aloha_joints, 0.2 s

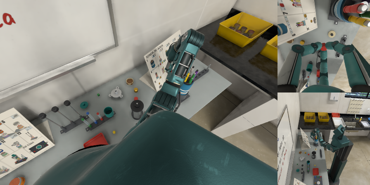R joints 84 53 79 26 -99 150, 187 -556 1090, 0 1 -100, -74 67 0, 10, tips 0 -14 151, 12 7 151, -11 6 151. Torso joints 712. Base. Head -56 57. Camera 70 -58 1593, 31 -45 -84, -83 -56 0
[1.466, 0.932, 1.375, 0.454, -1.734, 2.622, 0.07, 0.000, -0.014, 0.151, 0.012, 0.007, 0.151, -0.011, 0.006, 0.151, 0.712, 0.000, 0.000, 0.000, -0.971, 0.999]

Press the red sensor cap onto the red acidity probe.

[1.535, 1.046, 1.204, 0.442, -1.671, 2.596, 0.00, 0.000, 0.003, 0.142, -0.009, -0.007, 0.136, 0.010, -0.005, 0.137, 0.712, 0.000, 0.000, 0.000, -0.970, 0.999]
